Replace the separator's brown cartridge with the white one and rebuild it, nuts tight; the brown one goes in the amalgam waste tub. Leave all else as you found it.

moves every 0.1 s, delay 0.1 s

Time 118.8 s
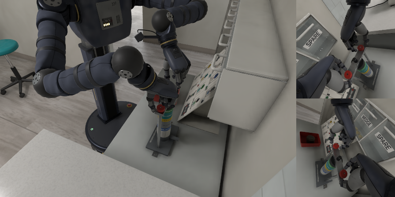C543 R510604349499600499587501550021t514522625i515572625m507544570r490540562l478540556e421588358 L521604378499600500438499578019t516476624i515427625m507457570r491460562l479460556e554564466

R500502500500476499500i500498500r500500502 L499502500500476499500m499499503r499499503
Rt501506500i500495500m499500502r500500503l500499503 L500503500t500496500i500504500m500500502r499500503l500501502
R499501501t500506500 Lt500496500i500505500r500500502
Ri500495500 Lt500496500i500505500m500500501
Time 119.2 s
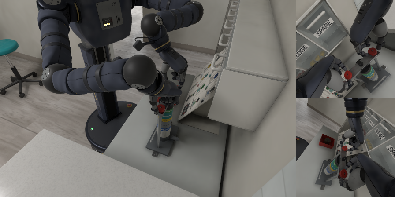C543 R510605349500600500567500575016t515525625i515569626m506544574r491540565l478539559e430584359 L521605377500600500416500555017t515475624i515430625m506457574r490460565l478461559e547565457

Rt500500499i500495500 Lt500497500i500505500
Ri500495500 Lt500497500i500501500
Rt501508498i501493498m500500499r500500499l501500499 Lt500499500i500503499
R500500500500509500500t502518496i502486495m500500497r500500497l501501497 L499500501500509500500t501492498i502510497m500500498r500500498l501499499
R500501499500530500500t502526493i503479492 L499500500500530500500t502485496i503518495m500500497r500500497l501499497
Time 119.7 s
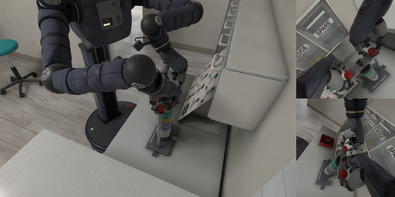C543 R510605350500600500567500574014t515526624i515565626m506544574r491540566l478539560e430584359 L521605378500600500417500555013t515472624i515432626m506457574r490460566l478461559e547565457

R500500500499547500500m500500497r500500497l501500497 L500500500500547500500t501482494i503521493m500500497e525501532
R500500501499553500500m500500497r500500497l500500498 L500499501500553500500t501481494i503522493m500500497r500500497
R500500500500552499500t505522493m500500497l500500498 L499499501500552501500m500500497r500500497l501500498e518501528
R500500499500548499500m500500497r499500497l500500498 L499500501500549501500t495483494i504522492m500500497l501499498e512496519
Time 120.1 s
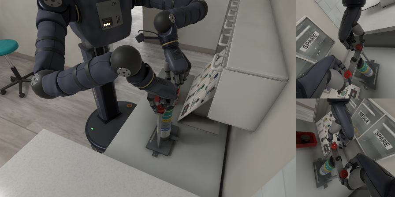C543 R510605350499600499598501522010t512529624i516564625m506544571r491540562l479539556e418590358 L522605378501600501463500593008t521469623i515434625m506457571r490460563l479460556e555565468

R500500500500543499500t507521494i502483494m500500497r499500497l500501498 L498499501500545501500t491484494m500500497r500500497l500500498
R500499500500528499500t508523492i503481493m500500497l500501498 L501499501499529501500t490486495i504524492m500500497l500500498
R500499500500511500500t507517495i502485495m500500497r500501497l500501498 L503499501499511501500i504523492m500500497r500499497l500500498
Rt508518495m500500497l500501498
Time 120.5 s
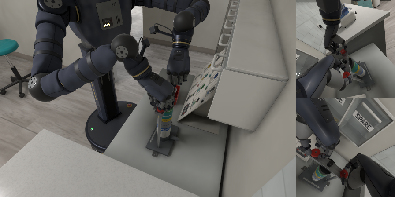C543 R510605349500600499593499463010t511529624i516564625m506544567r490540559l479540554e416593359 L520605377500600500523500597005t523466623i515435625m506457567r490460560l479460554e558565474

Rt508520494i501482494m500500497l500501498 Lt489486495m500500497r500499498l500499498
Rt509522493i502480493m500501498r500501499 L500500501
Rl500501499 Lm500499498r499499498
Rr500502499 Lt494483494i503519493l500499499
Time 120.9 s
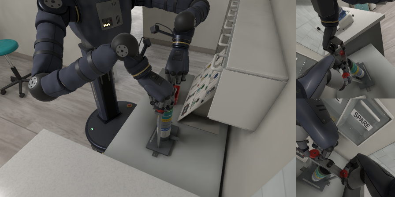C543 R510605349500600499592500461010t512530624i515565625m506544563r490541557l478541551e416593359 L519605378500600500526500597003t518466623i516439624m506457564r490459557l479459552e558566474

hold
Rt508520493i503480493 Li503517494m500499500r500499500
Rt504510497i501490497 L507499500t497492497i501508497
R501498501t500499500i499500500r500499500 L509499500t500501500i499500500m500501500r500501500l500501500
R501498501500486501500t500498500i500502500 L509499500500489499500t500502500i499498500m500501500r500501500
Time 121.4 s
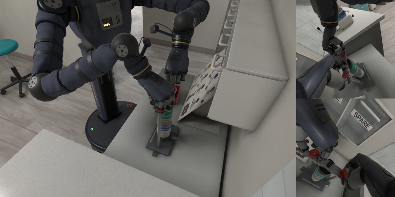C543 R510605349500600499592500461011t512529624i516565625m506545563r490543556l478542551e416593359 L519605378500600500526500597004t518466623i517439624m506455563r490458556l478458551e558566474

R501498501500464501500t500497500i500503500 L509499500500474499500t499503500i500498500
R501498500500450500500t500496500i501503500 L508500500500466499500t499504500i500498499
R502499500501446500500t501495500i500504500m500499503r500499502l500499501 L507500500500464500500t498511500i499492499m500500503r500501502l501500501
R502500500501446500500t502496500m500499507r500499506l501498505 L508494500500472500500t498519501i498480500m500501506r500501506l501501505
